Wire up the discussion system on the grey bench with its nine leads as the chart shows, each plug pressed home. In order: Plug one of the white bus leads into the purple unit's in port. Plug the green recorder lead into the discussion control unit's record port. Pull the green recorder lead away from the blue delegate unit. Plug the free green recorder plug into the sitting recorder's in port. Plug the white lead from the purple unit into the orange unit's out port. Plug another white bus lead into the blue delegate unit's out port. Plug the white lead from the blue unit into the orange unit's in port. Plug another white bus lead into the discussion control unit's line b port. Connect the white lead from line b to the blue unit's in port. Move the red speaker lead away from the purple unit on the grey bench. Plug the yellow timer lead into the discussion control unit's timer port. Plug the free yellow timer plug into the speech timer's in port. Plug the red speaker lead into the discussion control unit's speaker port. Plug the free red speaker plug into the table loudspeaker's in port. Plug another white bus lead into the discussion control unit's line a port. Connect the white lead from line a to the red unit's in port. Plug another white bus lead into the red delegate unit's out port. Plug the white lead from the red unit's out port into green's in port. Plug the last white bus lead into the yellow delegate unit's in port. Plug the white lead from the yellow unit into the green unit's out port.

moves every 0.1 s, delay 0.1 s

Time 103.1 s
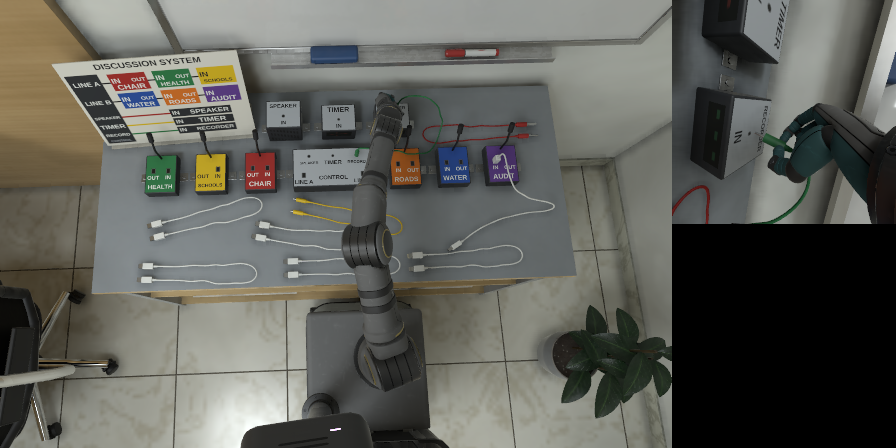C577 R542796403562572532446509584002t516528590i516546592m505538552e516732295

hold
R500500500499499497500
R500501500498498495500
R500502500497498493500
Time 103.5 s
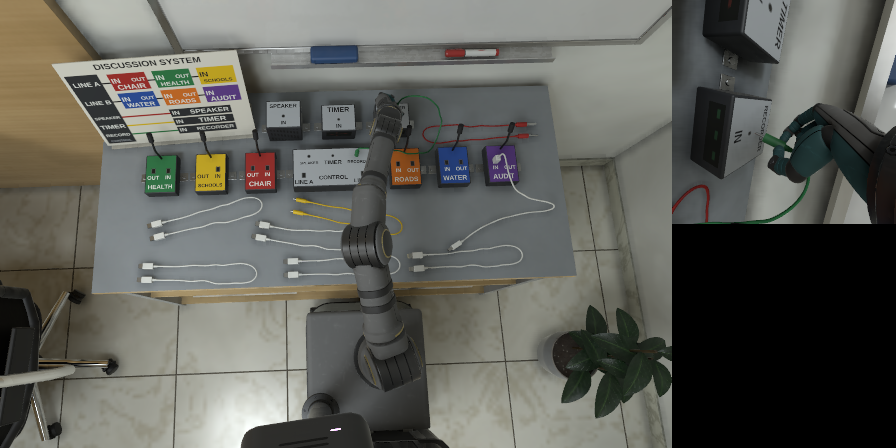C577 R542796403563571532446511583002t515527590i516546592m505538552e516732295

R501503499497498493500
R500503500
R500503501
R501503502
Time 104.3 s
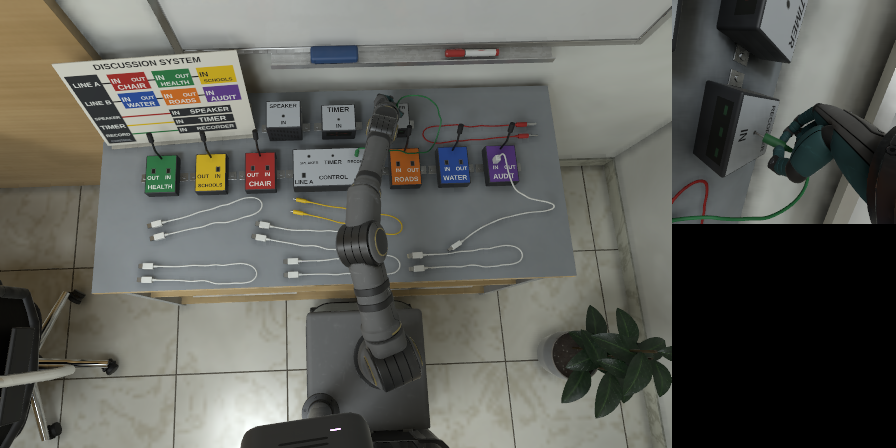C577 R542798403567568531445517582002t515527590i516546592m505538552e514735296

R500501500
R499501498505500498500
R498501496510500496500
R498501494514500494500
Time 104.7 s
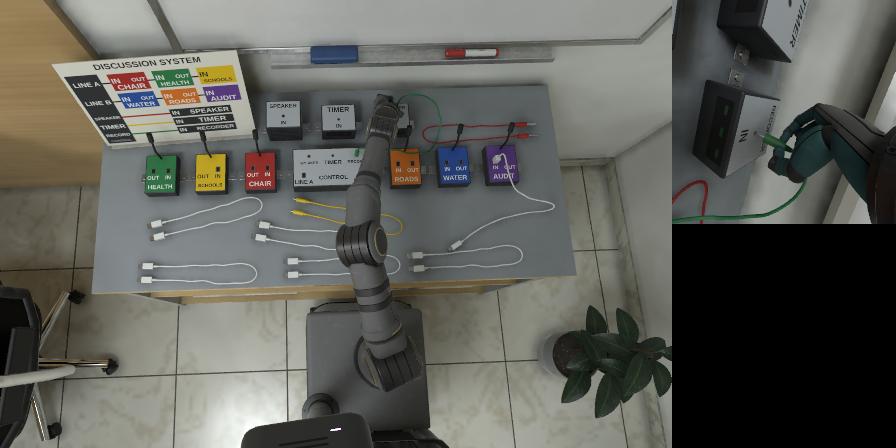C577 R542799403568566533445516582002t515527590i516546592m505538552e514735296

R498501493515500494500t501508496i501492495
R498502493515500494500
R498502493514500494500t502510495i502491494e494496495
R499502495510500495500t502512494i502489493
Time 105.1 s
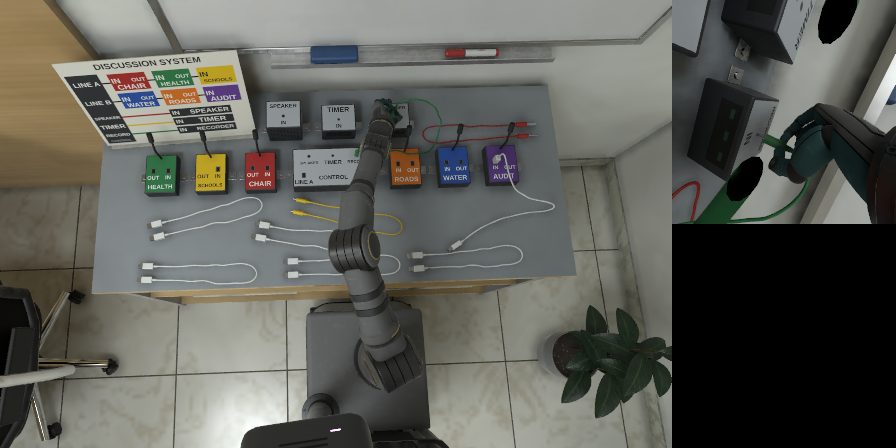C577 R541799401572554544445504584002t514527590i516546591m505538552e510732293

Rt503514493i503488492
R501501499t502515493i502486491
Rt503516491i503485489
hold
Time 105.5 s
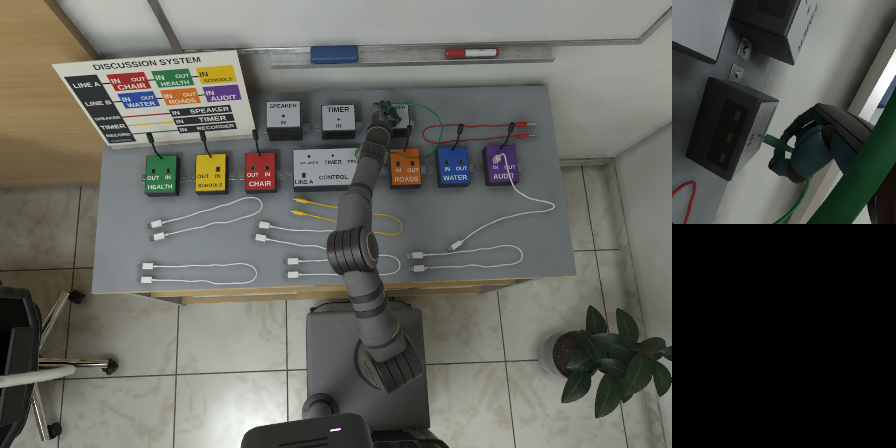C577 R541799401573549547446501584002t515528590i516546592m505538552e509732292

hold
R501501500t503518490i504484488
R501503500
R501505499t503519489i504483487
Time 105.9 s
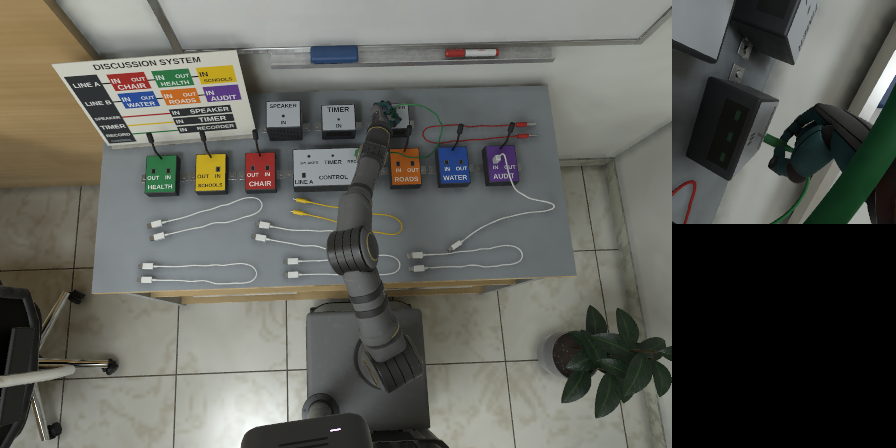C577 R541799401573549547446501584002t515528590i516546592m505538552e509732292

R501508499
R502509499
R502509499
R501511499
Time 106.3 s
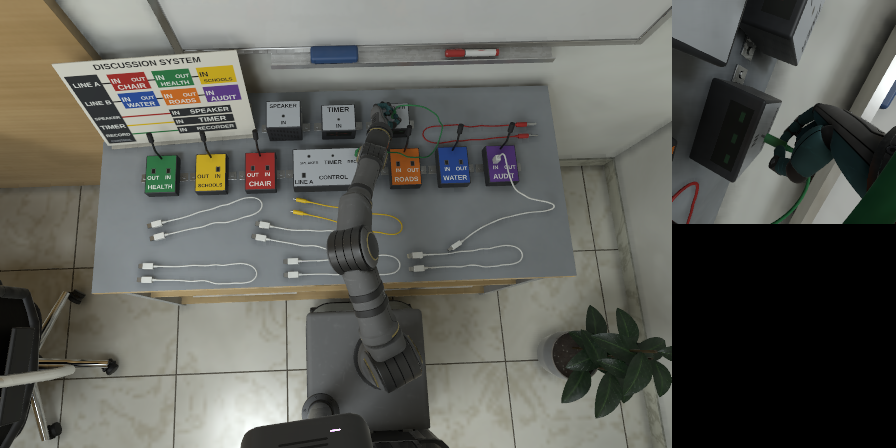C577 R541800400573548548446500584001t515528590i516546592m505538552e509732292

R501512499
R501514499
R501514499
R501511500
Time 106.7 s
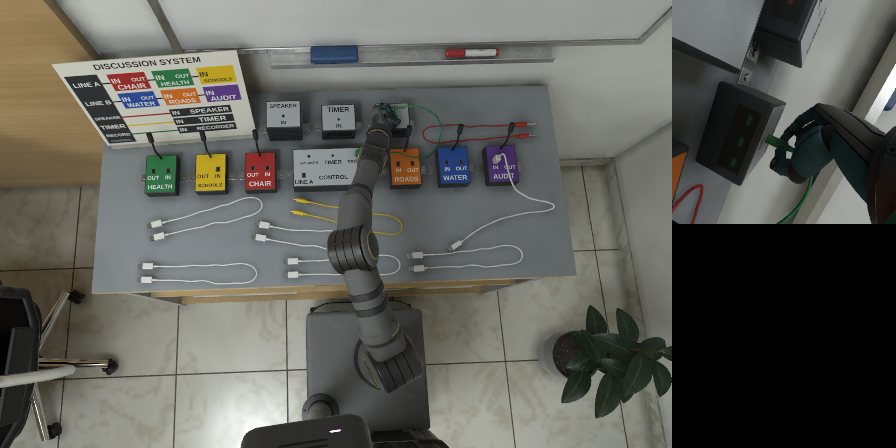C577 R541802400573548548446500584001t513528590i515547592m505538552e509733293

hold
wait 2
R501501502500500500500
hold
hold
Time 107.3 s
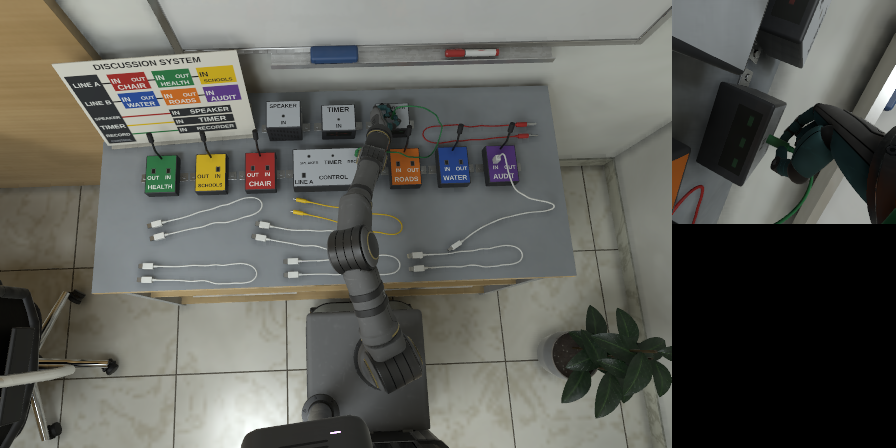C577 R541802400573548548446499584001t513529589i515547592m505538552e509734293

hold
hold
R501500501
hold
hold
hold
R501500500
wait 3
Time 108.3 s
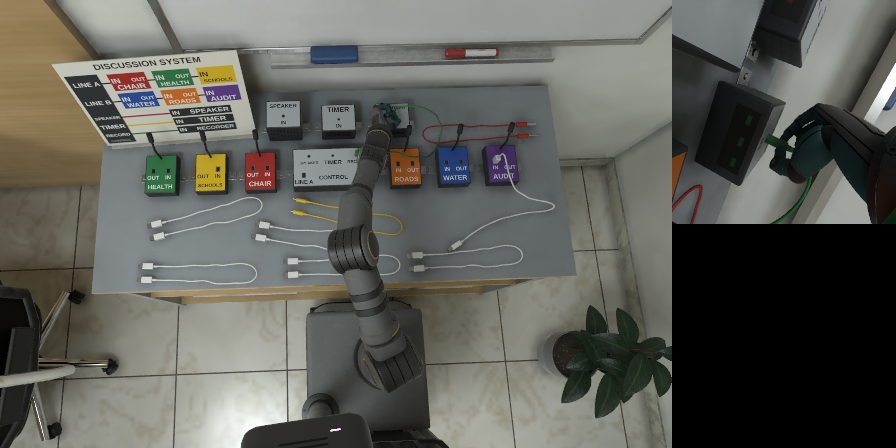C577 R541801400573548548445499584001t514528590i516546592m505538552e509733293

Rt503517490i504483488
Rt501509496i502491495
Rt500499500i500499500
Ri499501500
Rt500498500i498501499
Rt500498500i499502500
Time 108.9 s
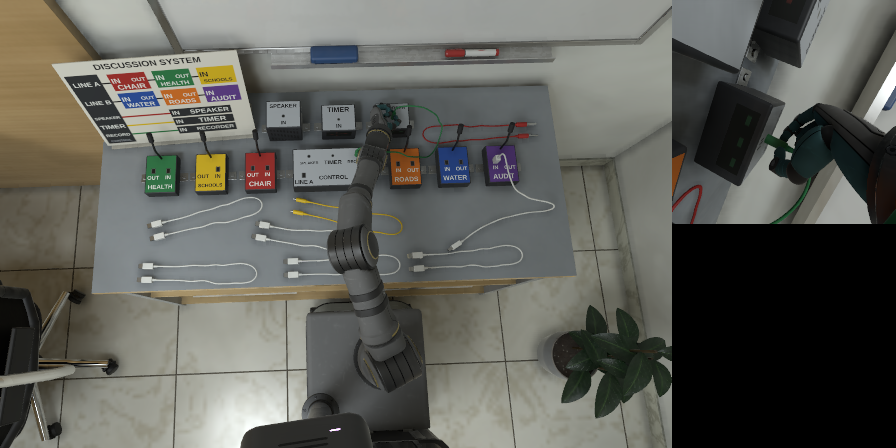C577 R541801400573548548446499584004t514527590i516548592m505538552e509733293

Rt500497500i500503500
Rt500491501i499511499m500499504
Rt500493501i499510499m500499505
Rt500498500i499506500m500500505
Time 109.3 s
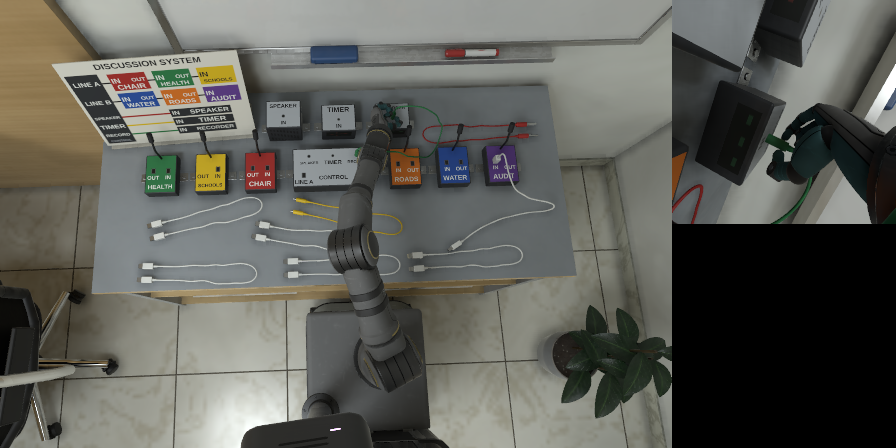C577 R542802400573548548446500584013t513520591i515555591m505537554e509733293

Rm500500505
R500500500m500500505
Rm500500504
R497499498t501500500
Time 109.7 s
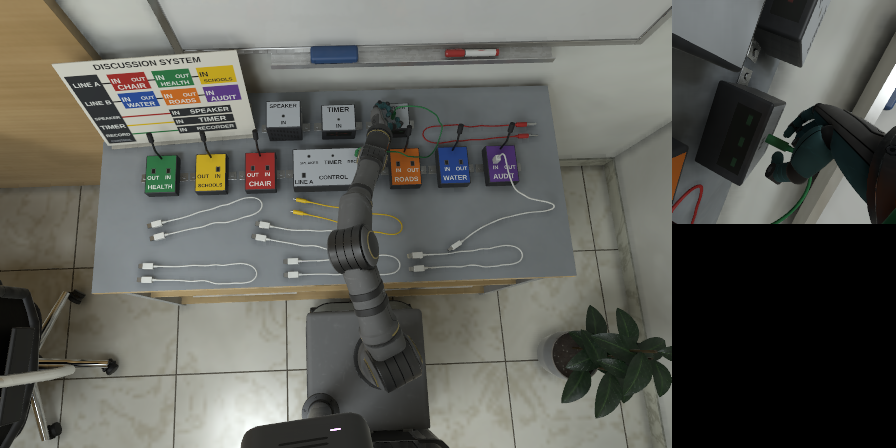C577 R541802400573548548446500584015t513520590i514558592m505537561e509733293

R493496495
R488492492
R485488490
R487483486498500503500
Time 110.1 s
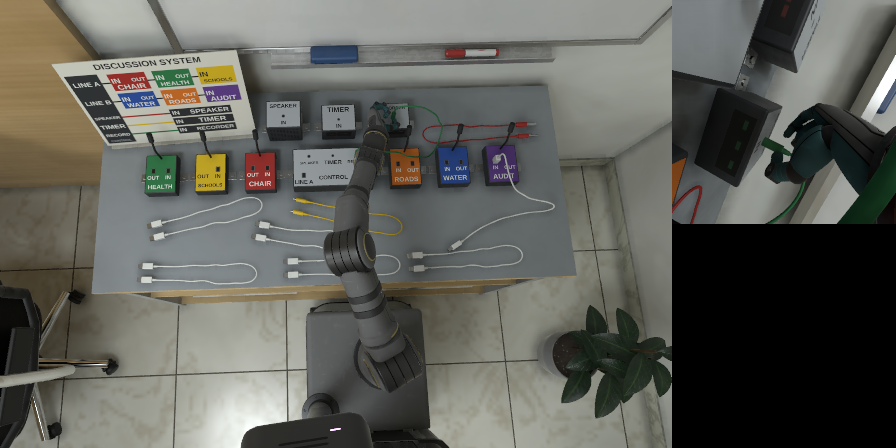C577 R539800399573548548445499584015t514520590i514558592m505537562e507732292

R493478480495500506500
R502478473490501513500
R511480465485501519500
R519485460482501523500
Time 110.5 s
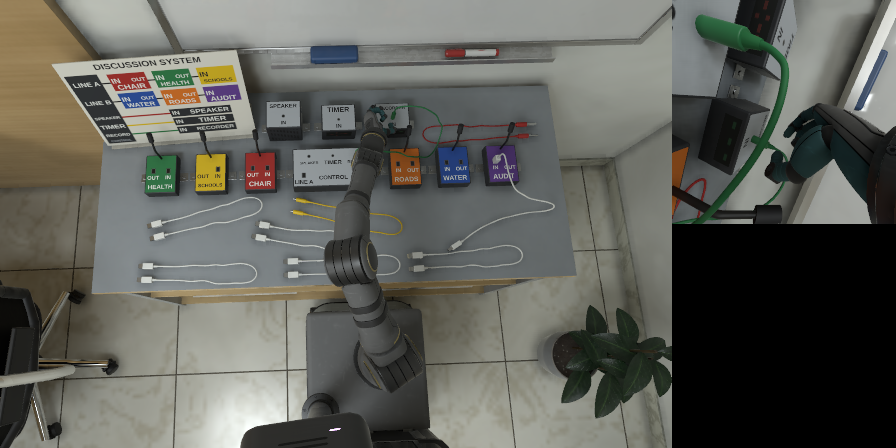C577 R536794391569558544446500584015t514520590i514558592m505537562e508723286

R524488457481501525500
R526491457481501526500
R528493458481501526500
R530495458481501526500
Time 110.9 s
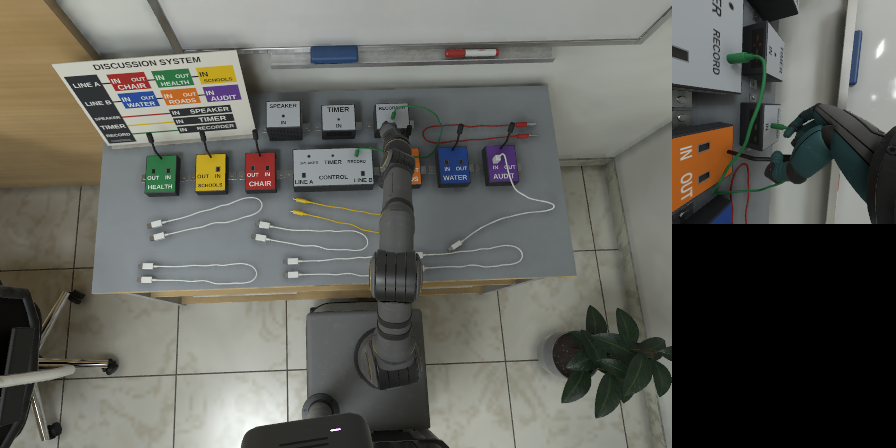C577 R543791376548583527446503584015t514520590i514558592m505537562e527710277

R532497458482501527500e533493485
R534499457482502527500e527498490
R535502457482502528500
R538504457482502527500
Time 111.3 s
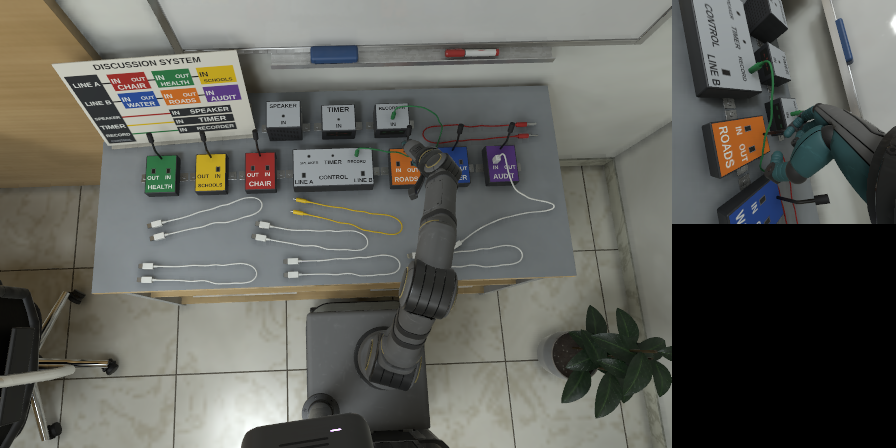C577 R553791361521598507446505584015t514520590i514558592m505537562e540706271

R540507457483502528500
R542508457483502528500
R544510456484502528500
R546512456484502528500
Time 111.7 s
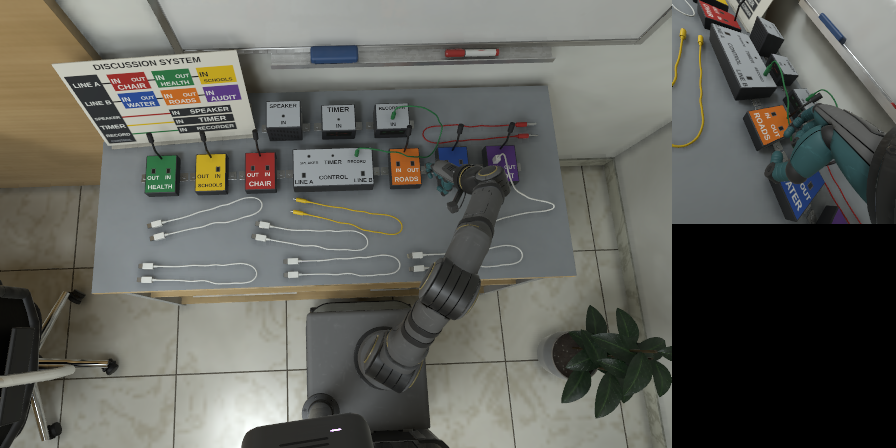C577 R566793345488598487446505584015t514520590i514558592m505537562e550709272

R548515456485502528500
R549517458485502528500
R550519459486502527500
R545520465488501524500
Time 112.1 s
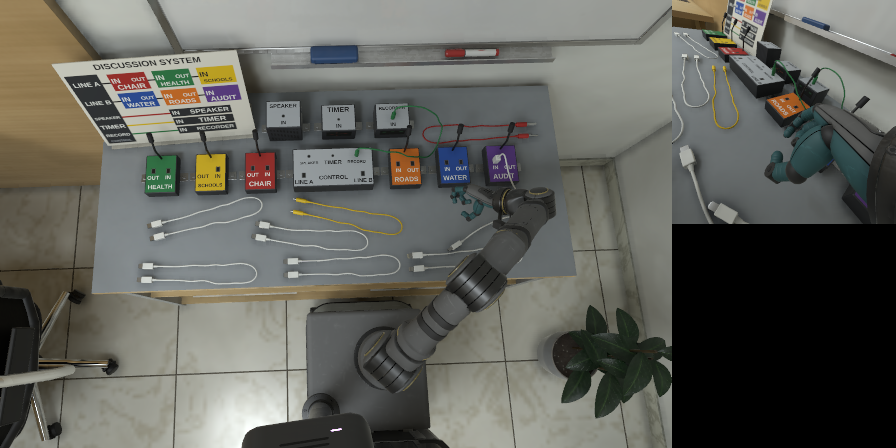C577 R581797330457585470447503585015t514520590i514558592m505537562e565720276

R538519473490500520500
R526516482493500515500
R516511489495500509500
R507507495497500505500
